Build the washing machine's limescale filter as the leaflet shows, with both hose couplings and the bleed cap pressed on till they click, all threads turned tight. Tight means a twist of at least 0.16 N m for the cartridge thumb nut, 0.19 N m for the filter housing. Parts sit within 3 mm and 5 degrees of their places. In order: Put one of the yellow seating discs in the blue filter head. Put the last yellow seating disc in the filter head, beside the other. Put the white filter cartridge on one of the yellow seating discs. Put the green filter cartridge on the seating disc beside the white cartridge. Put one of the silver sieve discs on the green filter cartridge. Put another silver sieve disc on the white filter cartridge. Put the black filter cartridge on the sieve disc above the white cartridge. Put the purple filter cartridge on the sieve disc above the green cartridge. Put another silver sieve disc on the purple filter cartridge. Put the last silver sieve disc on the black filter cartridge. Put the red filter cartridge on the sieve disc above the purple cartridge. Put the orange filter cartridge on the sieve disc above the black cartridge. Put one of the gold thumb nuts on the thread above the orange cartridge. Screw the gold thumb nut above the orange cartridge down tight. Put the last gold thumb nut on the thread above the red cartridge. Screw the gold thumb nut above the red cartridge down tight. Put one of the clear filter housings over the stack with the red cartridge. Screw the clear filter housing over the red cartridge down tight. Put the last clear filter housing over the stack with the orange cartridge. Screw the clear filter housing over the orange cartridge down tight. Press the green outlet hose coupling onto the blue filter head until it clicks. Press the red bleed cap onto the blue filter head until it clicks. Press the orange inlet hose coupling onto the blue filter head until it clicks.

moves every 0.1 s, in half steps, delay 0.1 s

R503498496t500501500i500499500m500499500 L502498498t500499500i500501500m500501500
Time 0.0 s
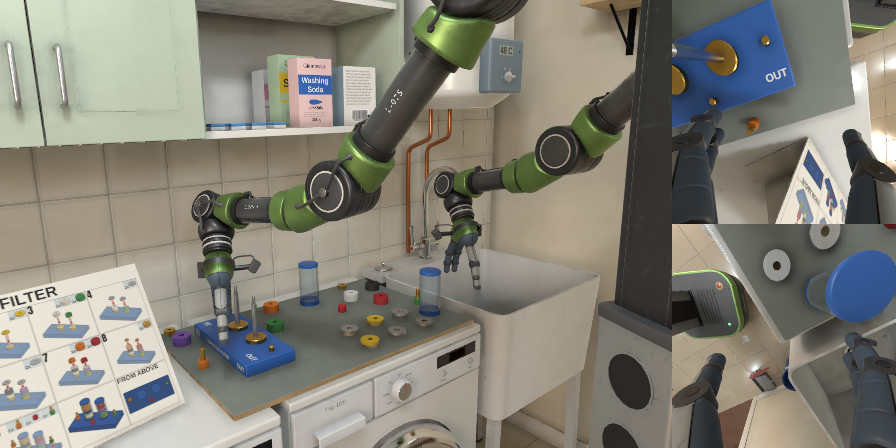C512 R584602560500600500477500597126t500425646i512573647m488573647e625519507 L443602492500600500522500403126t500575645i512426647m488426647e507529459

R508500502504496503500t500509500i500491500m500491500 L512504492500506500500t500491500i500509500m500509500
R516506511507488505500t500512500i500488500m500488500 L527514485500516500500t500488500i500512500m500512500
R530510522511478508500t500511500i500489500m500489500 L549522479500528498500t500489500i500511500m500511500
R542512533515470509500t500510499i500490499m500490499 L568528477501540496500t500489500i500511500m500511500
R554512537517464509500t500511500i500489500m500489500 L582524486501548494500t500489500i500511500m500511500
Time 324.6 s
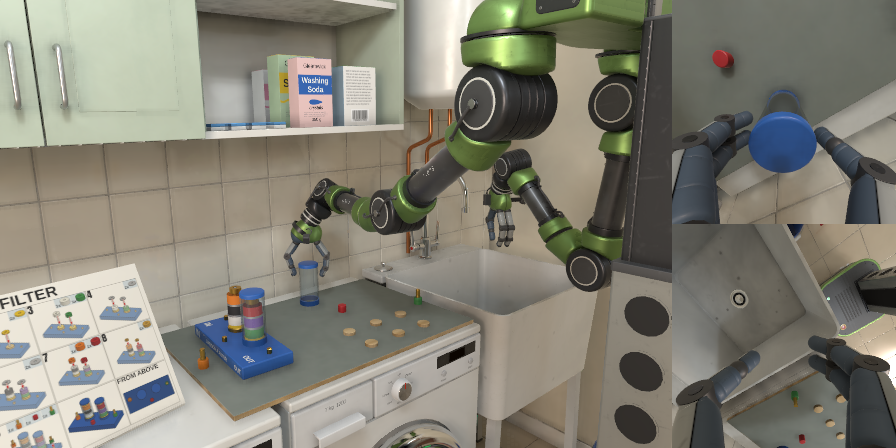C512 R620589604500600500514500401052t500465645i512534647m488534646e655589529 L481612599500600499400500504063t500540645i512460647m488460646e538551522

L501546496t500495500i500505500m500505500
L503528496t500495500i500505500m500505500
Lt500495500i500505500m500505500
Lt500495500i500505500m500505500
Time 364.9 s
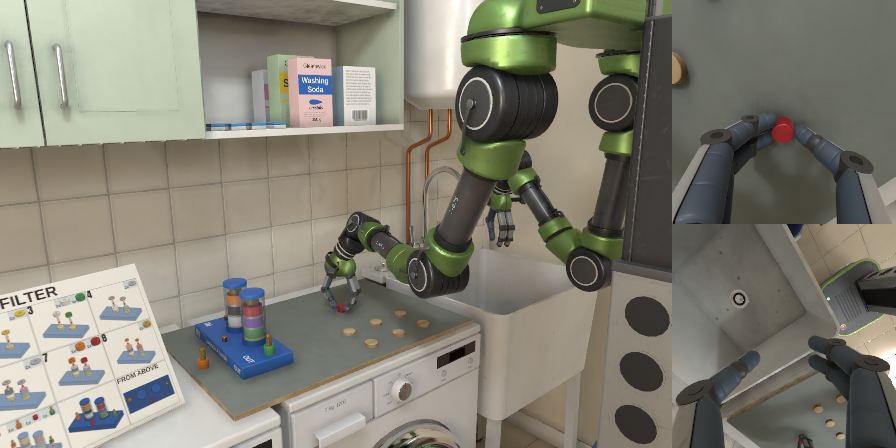C512 R620589604500600500514500401052t500465645i512534647m488534646e655589529 L504628581500600500407500538017t500519646i512485647m488484647e555578495

L500494498t500496499i500504499m500503499
L500486498t500485494i500511495m500510496
L500466498t500475488i500516492m500516493
L500448498t500474487i500518491m500518492
L501452496i500519491m500519491
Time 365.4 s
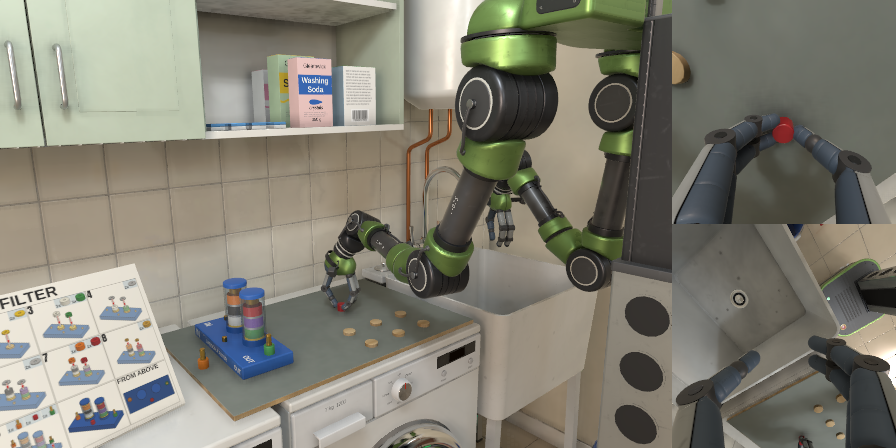C512 R620589604500600500514500401052t500465645i512534647m488534646e655589529 L504624581500600500407500538012t500516644i512487646m488485646e554578495

Lt500477489m500520491
hold
L500494498
hold
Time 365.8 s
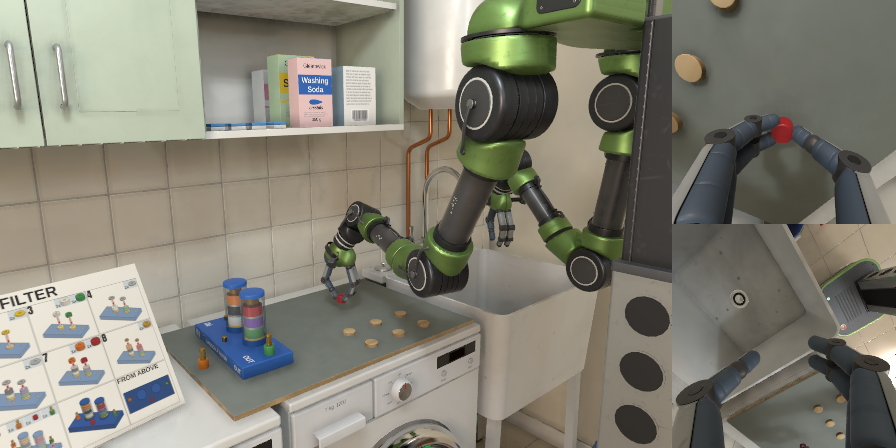C512 R620589604500600500514500401052t500465645i512534647m488534646e655589529 L504621581500600500407500538012t500516644i512487646m488485646e554578496

hold
L505476497502506502500
L511452496505512507500
L517420495508524512500
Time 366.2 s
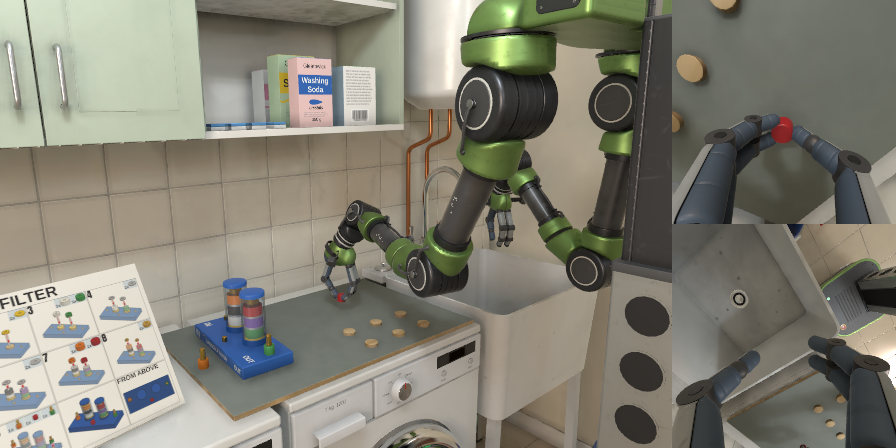C512 R620589604500600500514500401052t500465645i512534647m488534646e655589529 L505618581499600500408499540012t500516644i512487646m488485646e555578495

L525394495511532514500
L527376495513540517500
L532368494513542519500
L530366494513544519500
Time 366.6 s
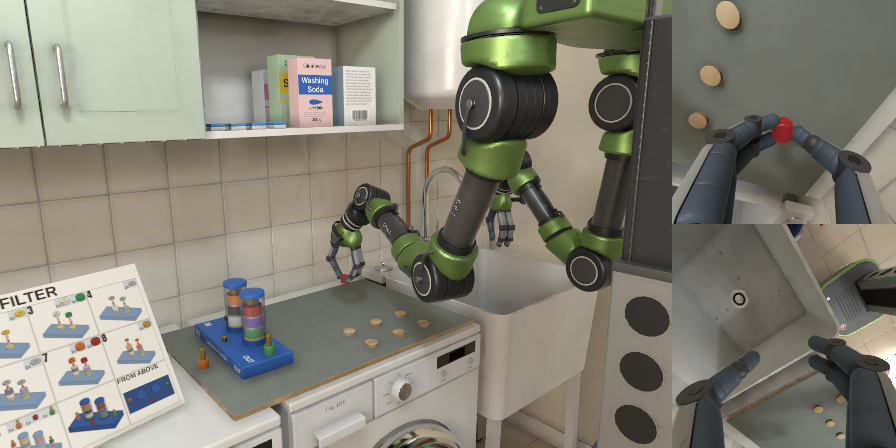C512 R620589604500600500514500401052t500465645i512534647m488534646e655589529 L508601581492599508417489555012t500516644i512487646m488485646e557580492

L530370494513542519500
L525388495511536516500
L521412496507528514500
L513444496504518509500
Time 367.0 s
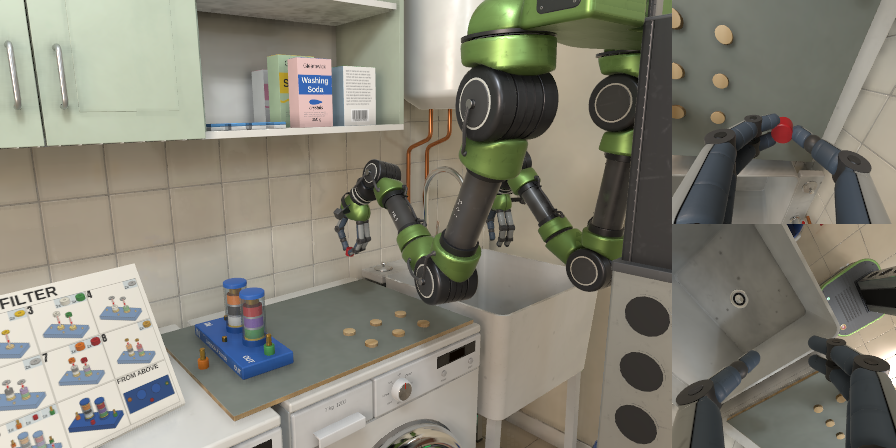C512 R620589604500600500514500401052t500465645i512534647m488534646e655589529 L512584580485598516432478569012t500516644i512487646m488485646e558581492

hold
hold
hold
hold
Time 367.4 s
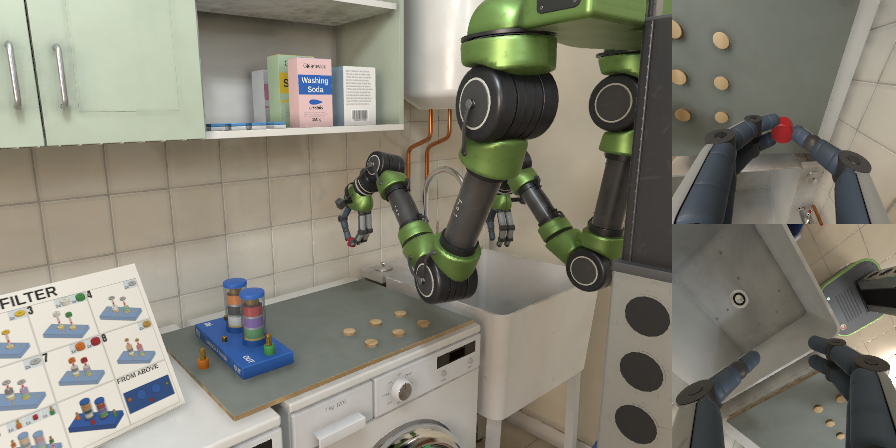C512 R620589604500600500514500401052t500465645i512534647m488534646e655589529 L513580580484597517435476572012t500516644i512487646m488485646e558580492

hold
B500502500
B500509500
Lt500478490i500520491 B500519500
B500530500
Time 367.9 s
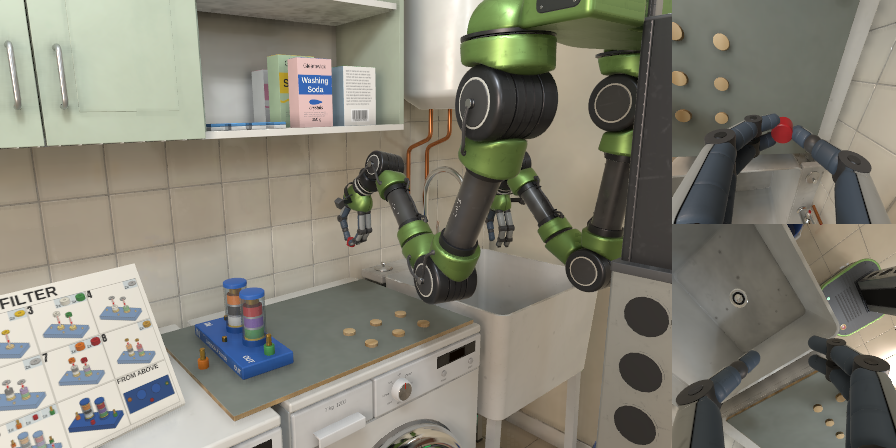C512 R618589602500600500514500401052t500465645i512534647m488534646e652589527 L511580579483597517435476572012t500516644i512487646m488485646e555580490

L492500490502500498500 B500540500
B500549500
B500556500
B500562500
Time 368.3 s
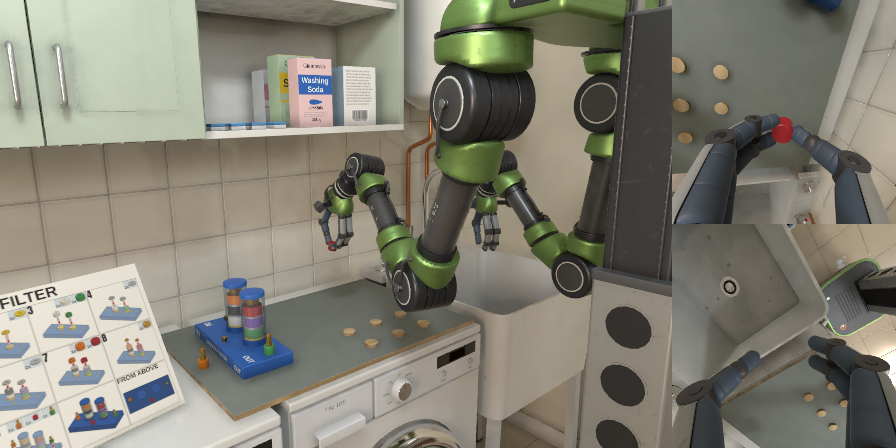C512 R602589590500600500514500401052t500465645i512534647m488534646e637589516 L495580566484597518435476572012t500516644i512487646m488485646e540581478

L502498498 B500566500
B500569500
B500571500
B500572500
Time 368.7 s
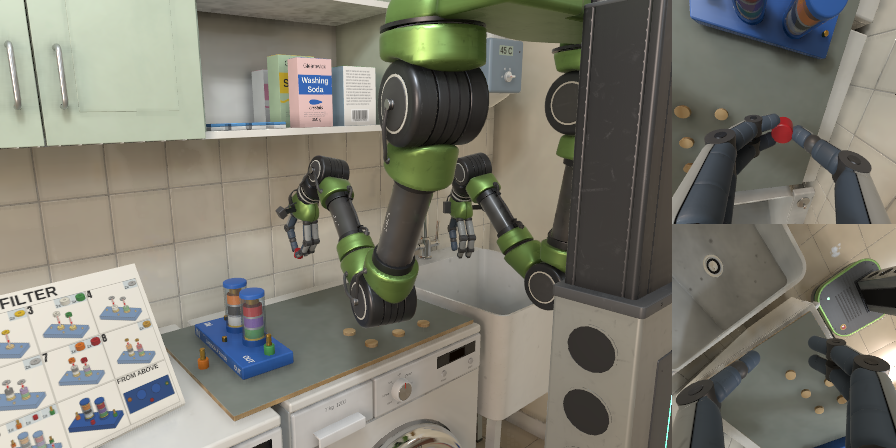C512 R580589573500600500514500401052t500465645i512534647m488534646e614589499 L472580549484597518435476572012t500516644i512487646m488485646e517581461

Lm500521490 B500571500
B500567500
B500562500
B500556500
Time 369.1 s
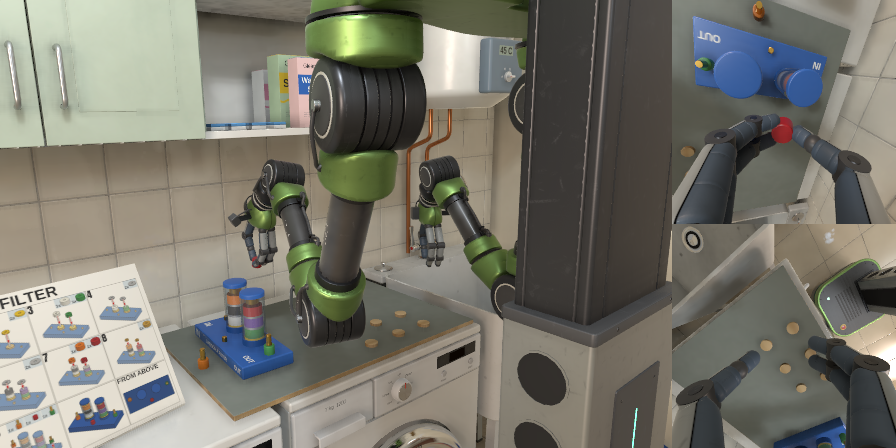C512 R557589556501600500514500401052t500465645i512534647m488534646e592589482 L449580532484597518435476572012t500516644i512487646m488486646e495581444

B500550500
B500541500
B500532500
B500522500
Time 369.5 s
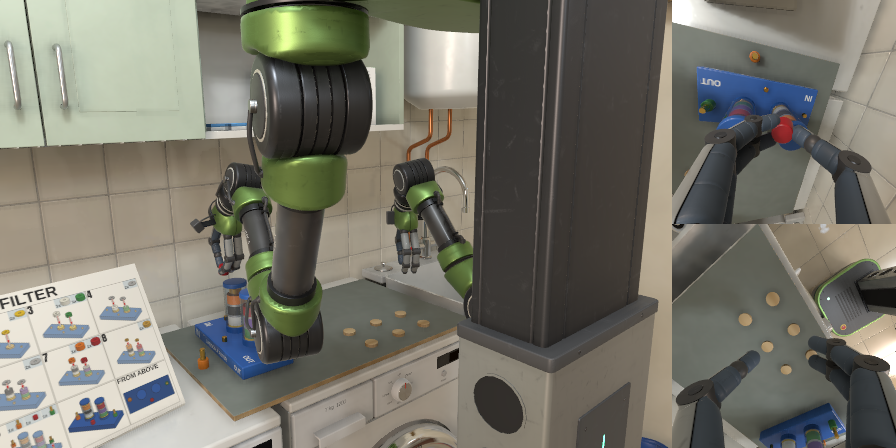C512 R542589545501600500514500401052t500465645i512534647m488534646e578589471 L435580521484597518435476572012t500516644i512487646m488486646e481581433

B500512500
B504507500
B512512500
B522522499
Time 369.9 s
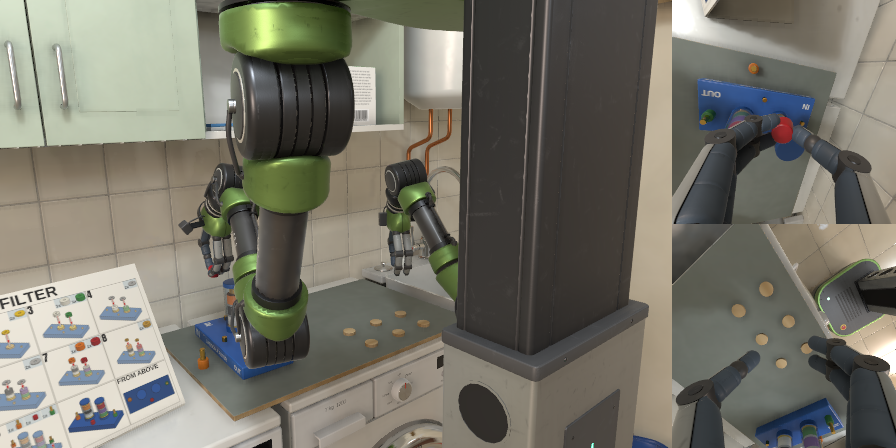C512 R539589544500600500514500401052t500465645i512534647m488534646e573589469 L432579520484597518435475572012t500516644i512487646m488486646e476581432

B525526500
B520521500
hold
hold
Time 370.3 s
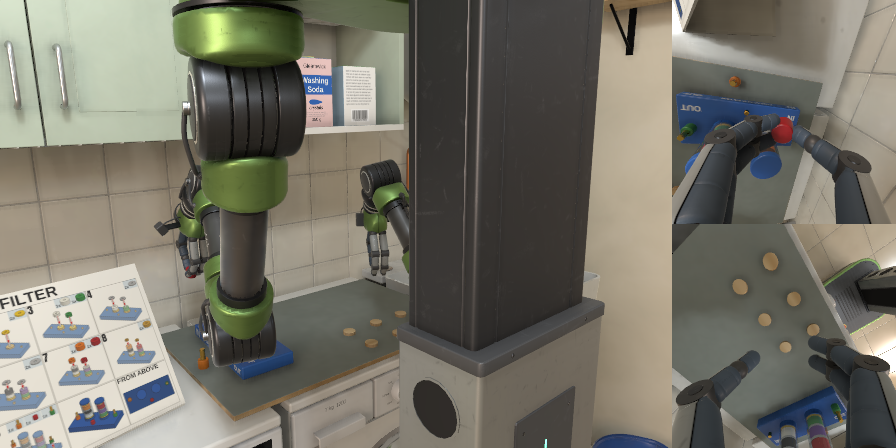C512 R523589545502600500514500401052t500465645i512534647m488534646e561589471 L416581522485597518435477572012t500516644i512487646m488486646e464581433

hold
hold
hold
hold
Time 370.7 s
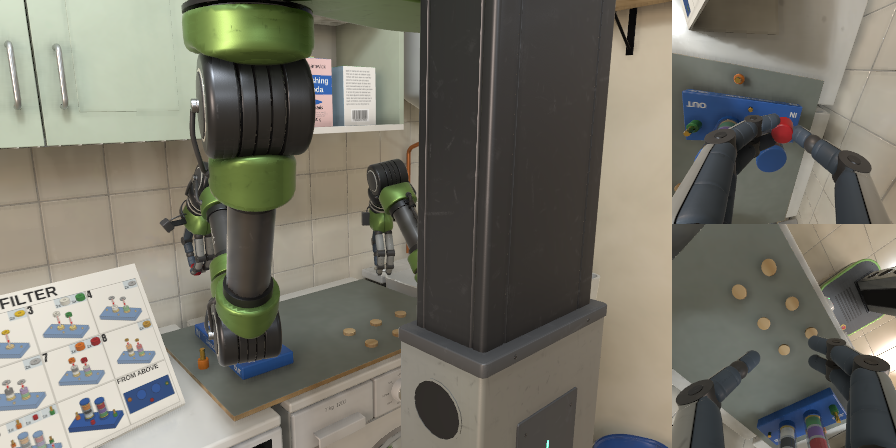C512 R529589545500600500514500401052t500465645i512534647m488534646e563589470 L422579521483597518435475572012t500516644i512487646m488486646e465581433

hold
hold
hold
hold
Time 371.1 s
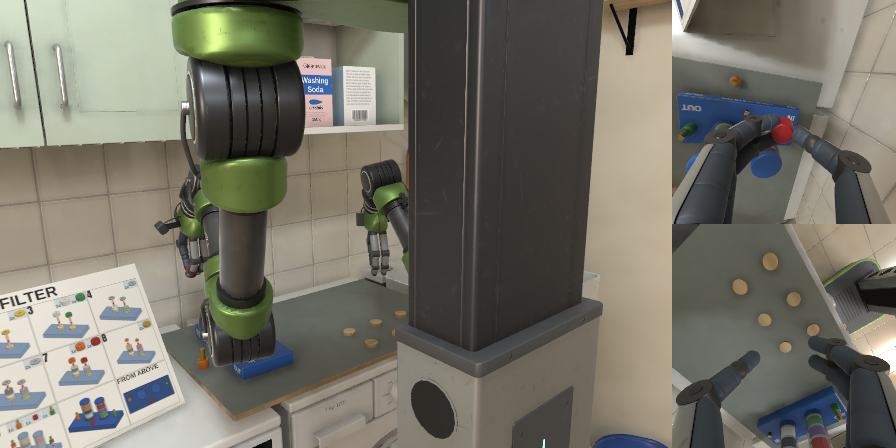C512 R527589545501600500514500401052t500465645i512534647m488534646e562589471 L419580521484597518435476572012t500516644i512487646m488486646e465581433

hold
hold
Lt500479491i500520490
hold
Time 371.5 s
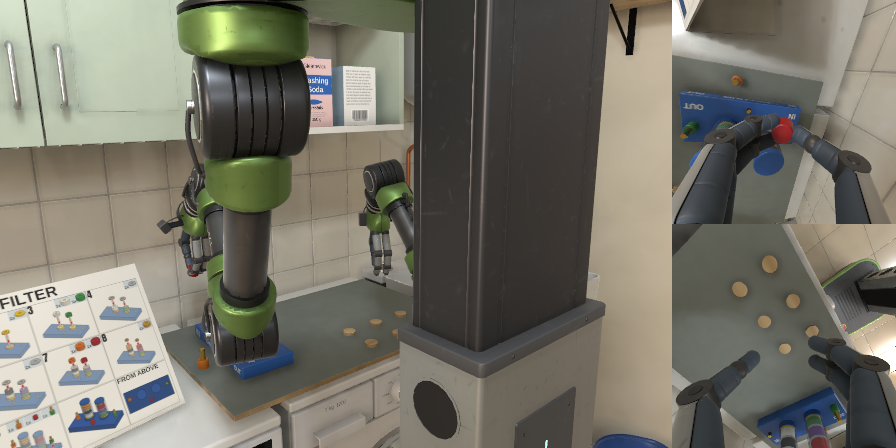C512 R527589545500600500514500401052t500465645i512534647m488534646e562589471 L420580522484597518435476572012t500516644i512487646m488486646e465581433

L505504497
L515520497494504497500
L529546498489508492500
L545580501484514487500
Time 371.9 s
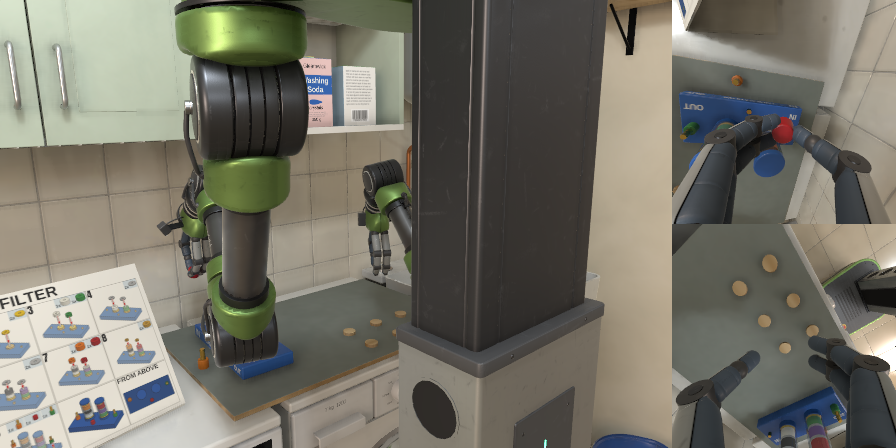C512 R527589545500600500514500401052t500465645i512534647m488534646e562589471 L422583521486598516436478573012t500516644i512488646m488486646e466581432

L557606501479518484500
L563620500477520481500
L561616500477518481500
L551596498483514484500
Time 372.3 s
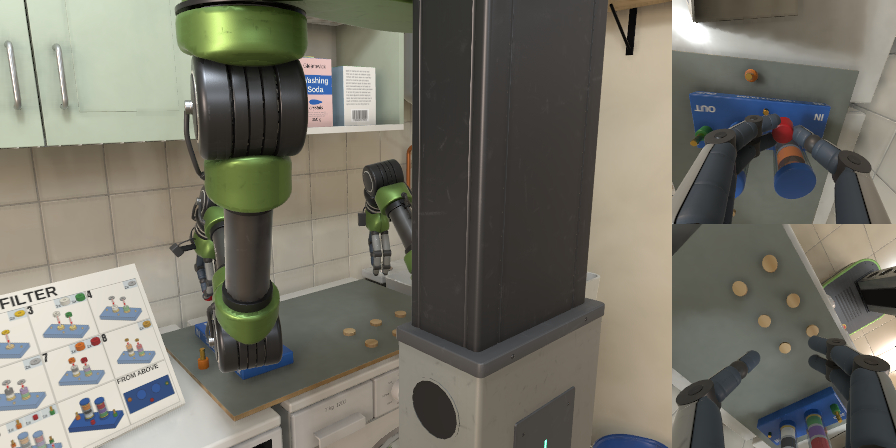C512 R527589545500600500514500401052t500465645i512534647m488534646e562589471 L430599522495600506442493581012t500516644i512488646m488486646e468582430

L537568499488510489500
L523540498
L511518498496504497500
L505506497
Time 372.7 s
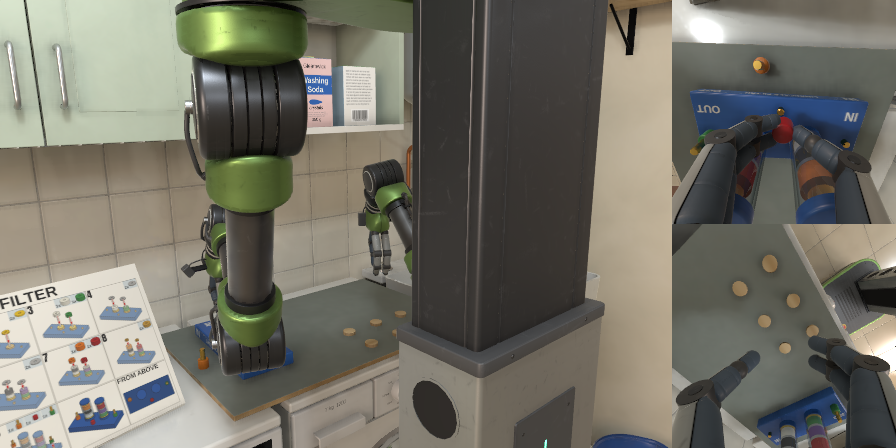C512 R527589545500600500514500401052t500465645i512534647m488534646e562589471 L435608521500600500445500584012t500516644i512488646m488486646e469583429

hold
hold
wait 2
L499520494498500498500t500474487i500522489m500524488
L498540491496500497500t500470484i500525487m500527486
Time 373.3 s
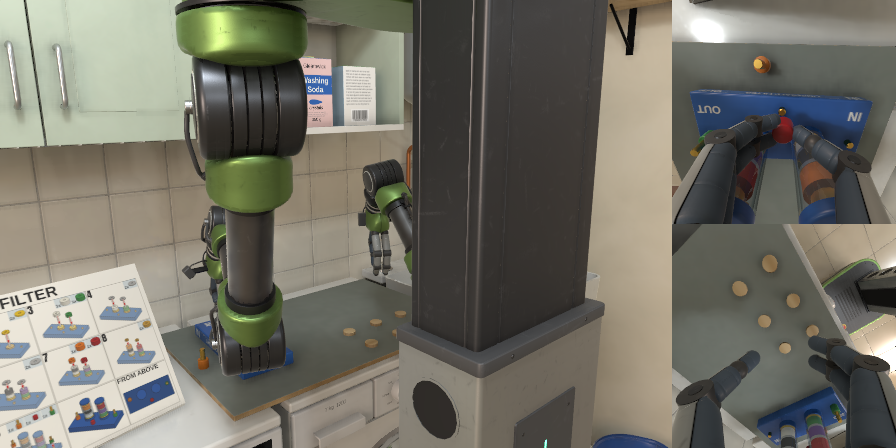C512 R527589545500600500514500401052t500465645i512534647m488534646e562589471 L435609521500600500446500584012t500516644i512488646m488486646e469583429

L498550491t500469483i500526486m500527485
L499544494498500498500
L501532496
L500524498
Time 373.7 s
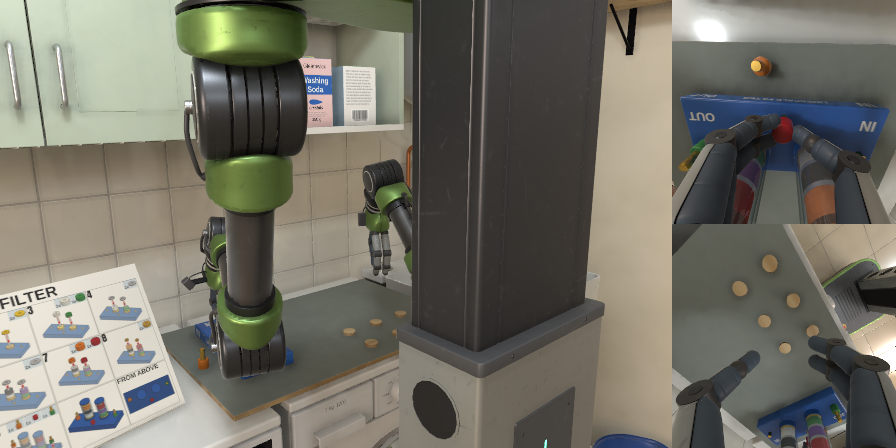C512 R527589545500600500514500401052t500465645i512534647m488534646e562589471 L435616520502600498446502584011t500516644i512488646m488486646e469583427

L500520498
L500520498
L500522498
L500526498
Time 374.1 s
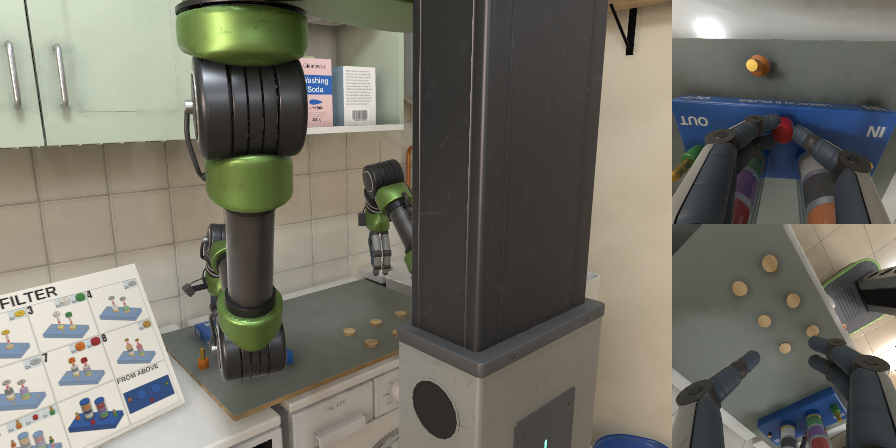C512 R527589545500600500514500401052t500465645i512534647m488534646e562589471 L435619521502600498446502584011t500516644i512488646m488486646e469584427

L501528496
L501528496
L501528496
hold
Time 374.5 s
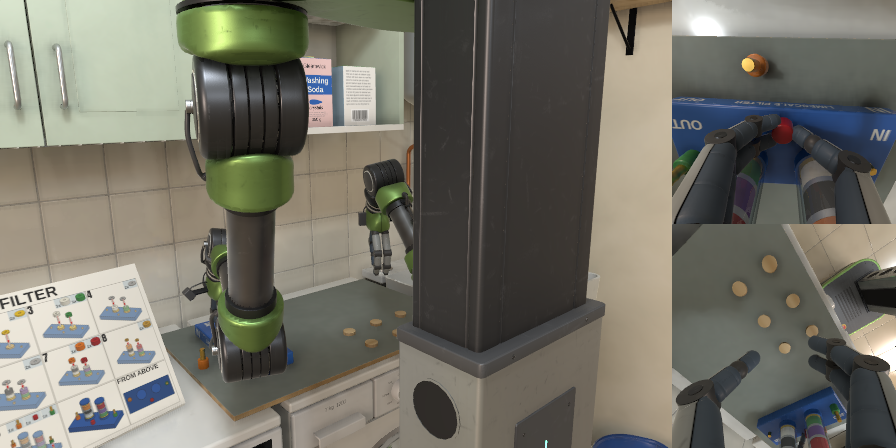C512 R528589545500600500514500401052t500465645i512534647m488534646e562589471 L435621521501600499446501584011t500516644i512488645m488486645e469584426

Lt500468481i500525487m500525488
hold
hold
hold
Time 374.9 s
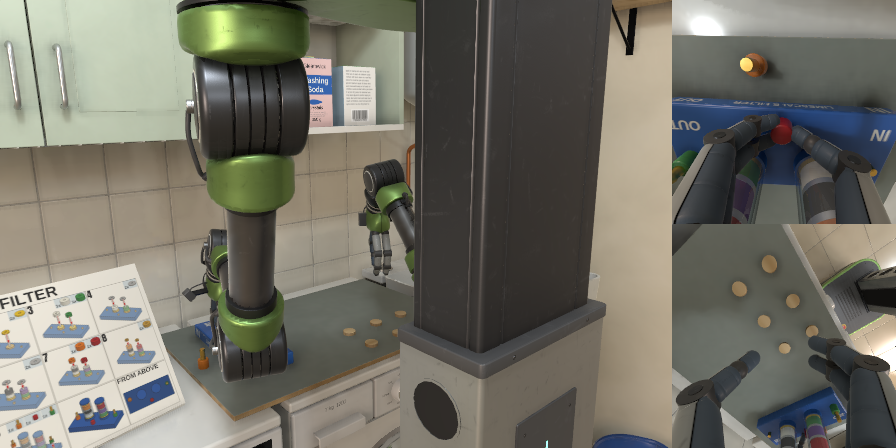C512 R528589545500600500514500401052t500465645i512534647m488534646e562589471 L435621521501600499446501584011t500515643i512487645m488485645e469584426

hold
L501512494
L501500494
L501494494
L501492494
hold
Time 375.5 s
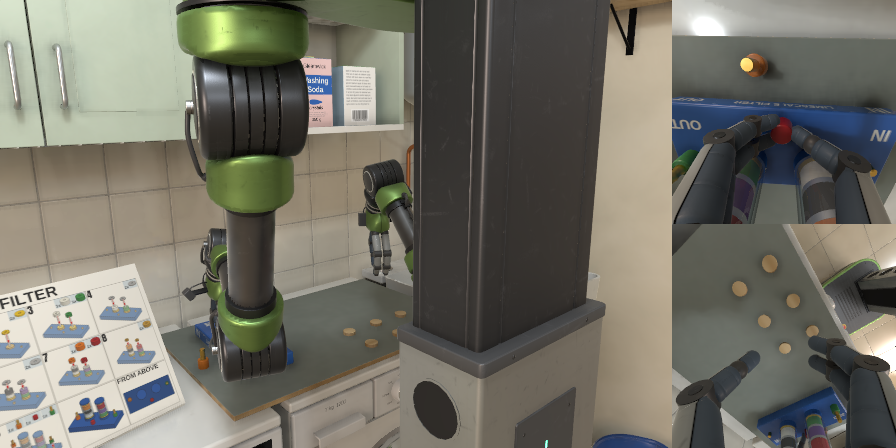C512 R527589545500600500514500401052t500465645i512534647m488534646e562589471 L435621521502600498446502584011t500515643i512487645m488485645e469584427

hold
hold
hold
hold
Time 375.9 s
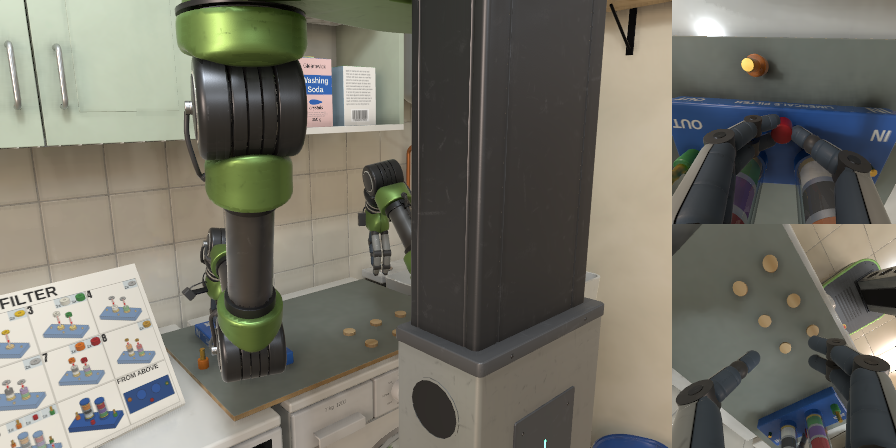C512 R527589545500600500514500401052t500465645i512534647m488534646e562589471 L435621521502600498446502584011t500515643i512488645m488486646e469584426

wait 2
L501492496t500483493i500514495m500514495
L501490496t500499500i500501500m500501500
L501488496t500501500i500499500m500499500
L501484496t500502499i500497499m500497499
L498474491502492500500t500502499i500496499m500496499
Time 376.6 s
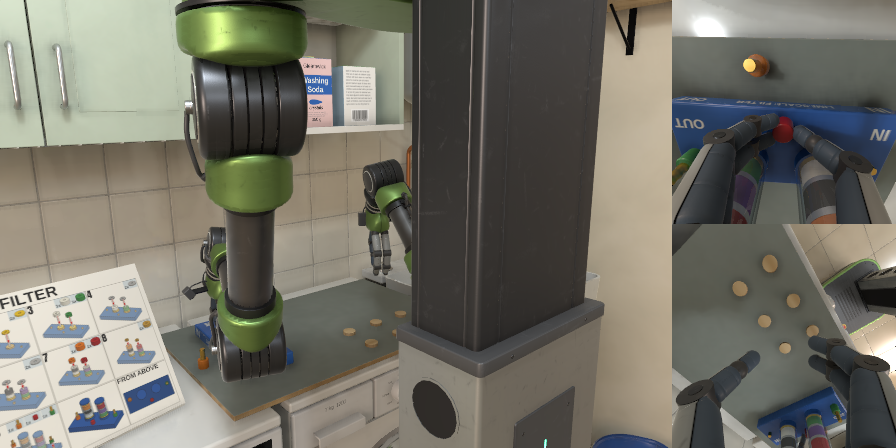C512 R527589545500600500514500401052t500465645i512534647m488534646e562589471 L435620520502600498446502584016t500518644i512486646m488484646e469584426

L493468482500484500500t500508500i500489500m500491500
L487472471500472502500t500512501i500487501m500489501
L481480462500462502500t500509501i500489501
L478490457502456502500t500505501m500494501
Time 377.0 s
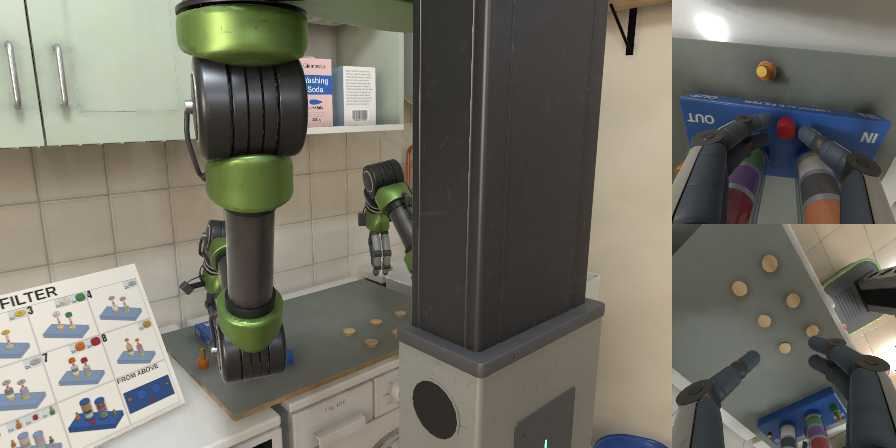C512 R527589545500600500514500401052t500465645i512534647m488534646e562589471 L433615517501600499436502577036t500528645i512474646m488474646e469584425

L477496453502452502500t500502501
L477498453502450502500i500498500
L475500450500450502500
L476502455500452502500
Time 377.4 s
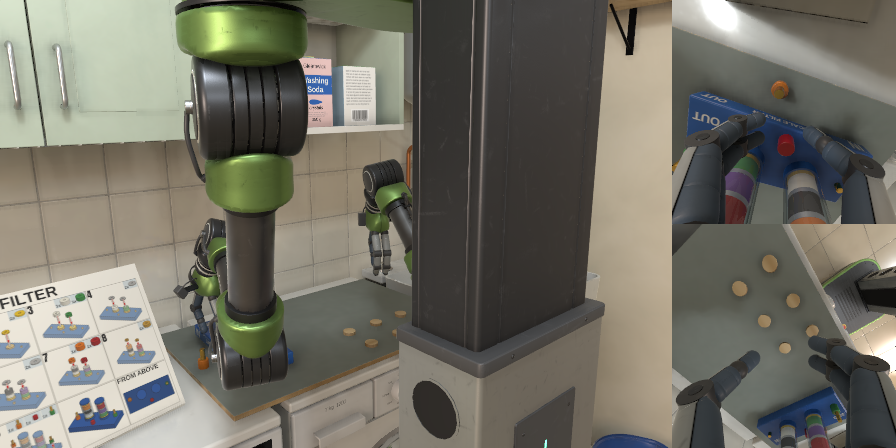C512 R527589545500600500514500401052t500465645i512534647m488534646e562589471 L430615510501600500419501559041t500530646i512471646m488471647e470585422

L478502457500456502500
L482502466500464502500
L487500473500474500500
L493500482500484500500
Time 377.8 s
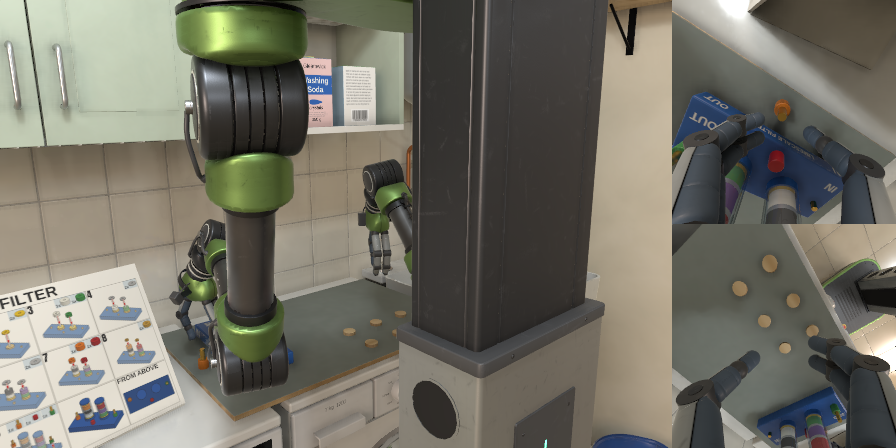C512 R527589545500600500514500401052t500465645i512534647m488534646e562589471 L426616505500600500409500541041t500530646i512471646m488471647e470586420

hold
hold
hold
hold
hold
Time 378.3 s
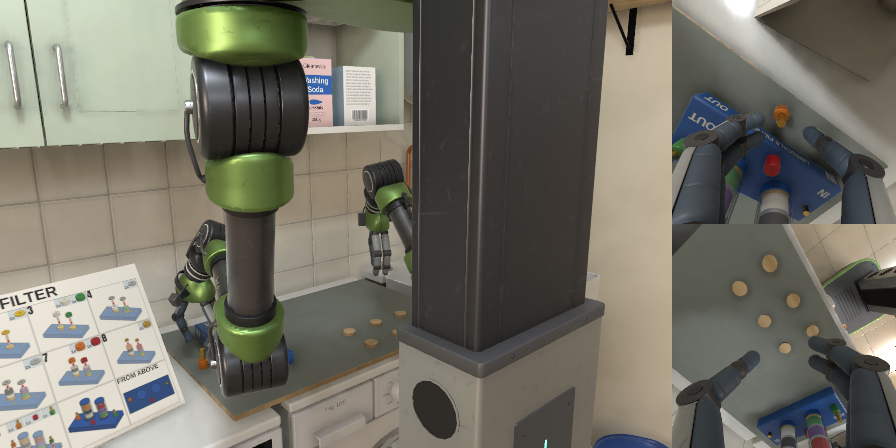C512 R527589545500600500514500401052t500465645i512534647m488534646e562589471 L426616504500600500407500537041t500530646i512471646m488471647e470586420

hold
L502528498t500495500i500505500m500505500
L504554499
L504568499t500495500m500505500
L502562498t500495500i500504500m500505500
L502544500t500495500i500504500m500505500
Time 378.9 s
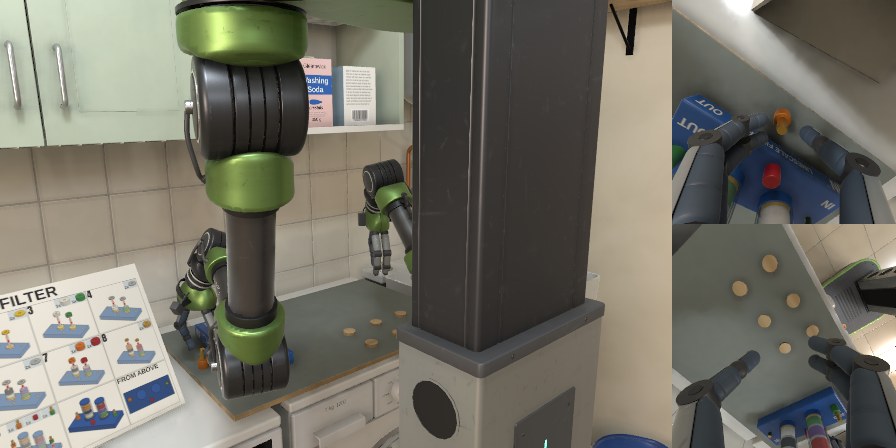C512 R527589545500600500514500401052t500465645i512534647m488534646e562589471 L426623504500600500407500537032t500525646i512475646m488476647e471587418

L500528498t500495500i500504500m500505500
Lt500495500i500504500m500505500
L500506498t500495500i500504500m500505500
Lt500495500i500504500m500505500
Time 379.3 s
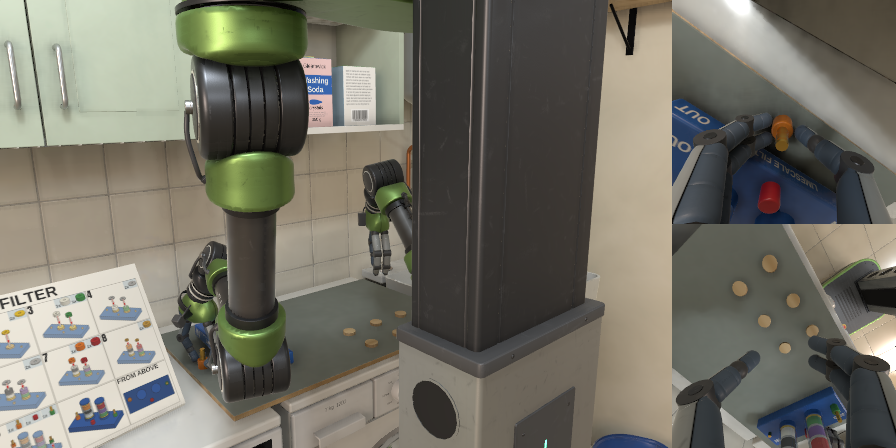C512 R527589545500600500514500401052t500465645i512534647m488534646e562589471 L426627504500600500407500537021t500519646i512480646m488482647e471587417

Lt500495500i500504500m500505500
Lt500499500i500504500m500501500
Lt500500499i500501500
L500494498t500489496i500506498m500509497
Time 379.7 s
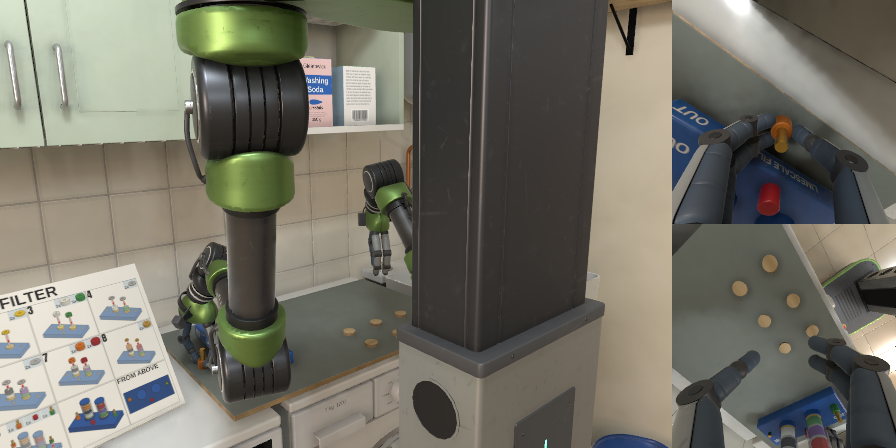C512 R527589545500600500514500401052t500465645i512534647m488534646e562589471 L426628504500600500407500537016t500517646i512483647m488484647e471587417

L500486500t500479491i500513495m500516494
L501462506t500479490i500514494m500517493
L502436519500498500500t500483492
L503408537500494500500
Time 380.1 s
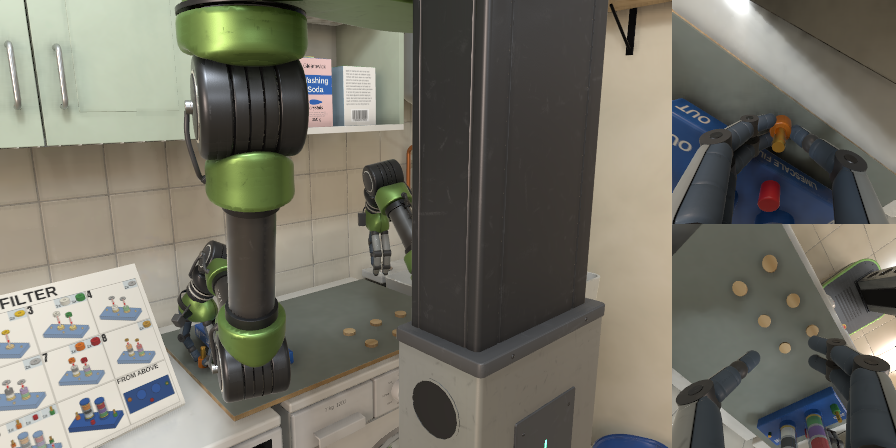C512 R527589545500600500514500401052t500465645i512534647m488534646e562589471 L426625505500600500407500537012t500513644i512483646m488484647e471586419

L503388556500490500500i500515494
L503376568500488500500
L504370574500488500500
L503370578500488500500
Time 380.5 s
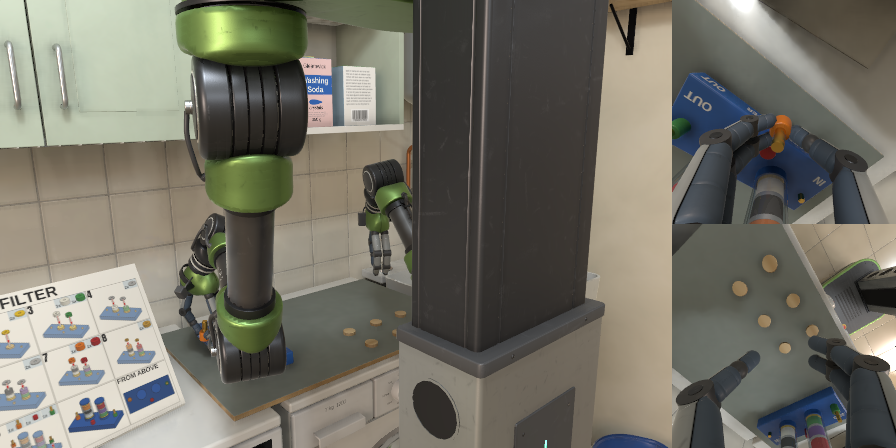C512 R527589545500600500514500401052t500465645i512534647m488534646e562589471 L427609513500600500406500533012t500514644i512483646m488484647e468582432

L504372582500488500500
L505384591500486500500
L504400605500484500500
L505436619500480500500
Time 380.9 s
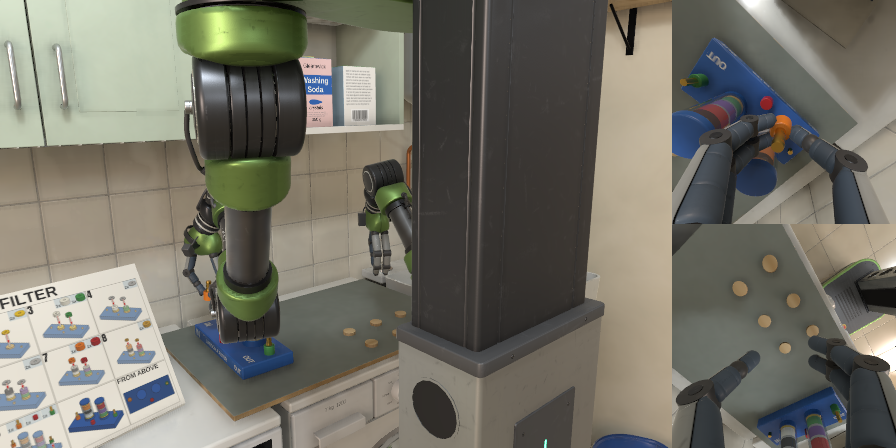C512 R527589545500600500514500401052t500465645i512534647m488534646e562589471 L427590526500600500404500526012t500514644i512483646m488484647e465571449

L504476627500480500500
L505530619502482500500
L505574599502484500500t500482492i500517493m500519492
L503606568t500479490i500519492m500521491
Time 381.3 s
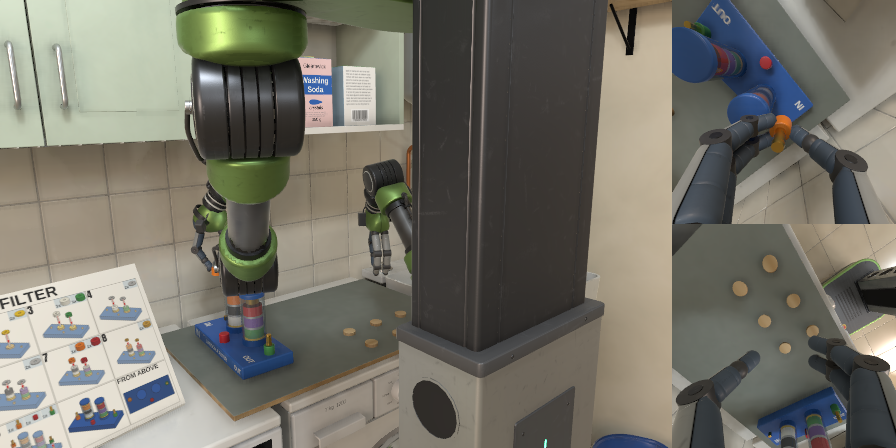C512 R527589545500600500514500401052t500465645i512534647m488534646e562589471 L428587545500600499401500517012t500514644i512483646m488484647e464558464

L502616541502492500500t500477488i500520491m500523489
L500604518
L501580506m500522490
L500548500i500520491
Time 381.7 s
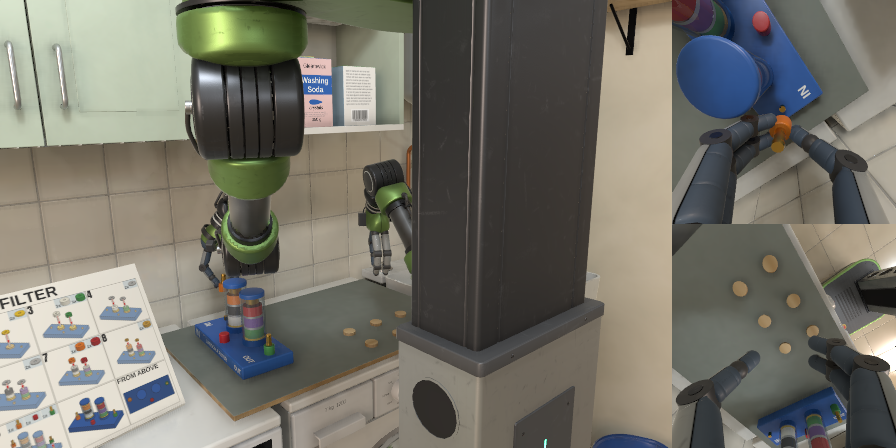C512 R527589545500600500514500401052t500465645i512534647m488534646e562589470 L429604553500600499401500512012t500513644i512484646m488485647e464555466

L500524498
hold
hold
hold
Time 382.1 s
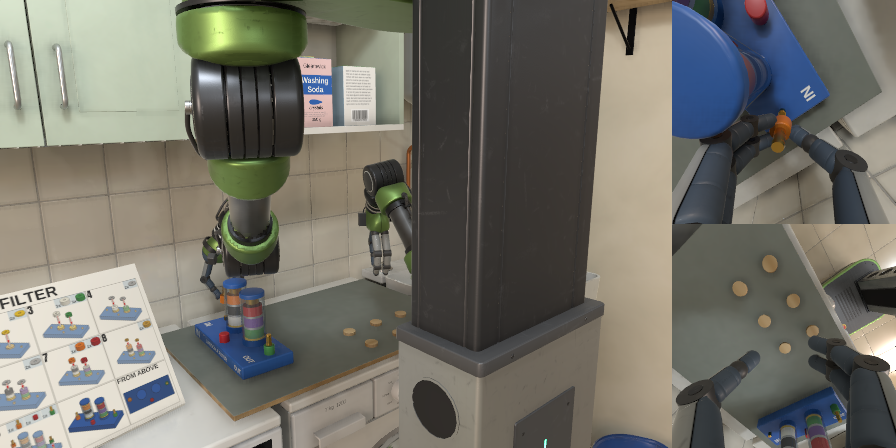C512 R527589545500600500514500401052t500465645i512534647m488534646e562589470 L429608553500600500401500512012t500513644i512484646m488485647e464556466

hold
hold
L498518498502492492500t500471483i500526487m500527486
L496538499503484486500t500470482i500527486m500529485
L496546499503484484500
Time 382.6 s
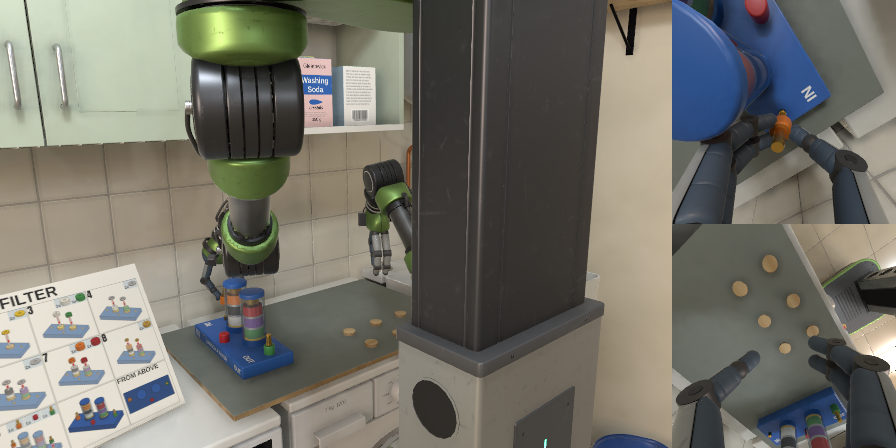C512 R528589545500600500514500401052t500465645i512534647m488534646e562589471 L429610553503600500400503509011t500513644i512484646m488485646e464555466

L498542498t500470482i500528486
L498532498
L499524496
L501520496
